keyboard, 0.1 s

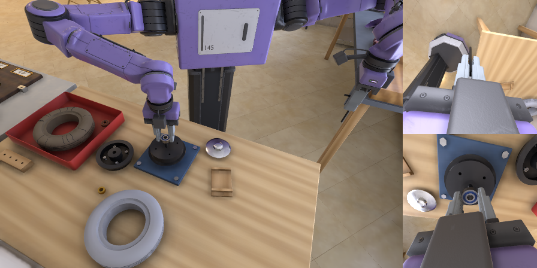R -103 523 474, 0 100 0, -100 0 6, 31. L 436 410 502, 0 100 0, -43 0 -90, 8. Base. Camera 637, 1 73 68, 100 -2 0

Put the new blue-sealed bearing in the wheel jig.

R> f4 x10 L> x8
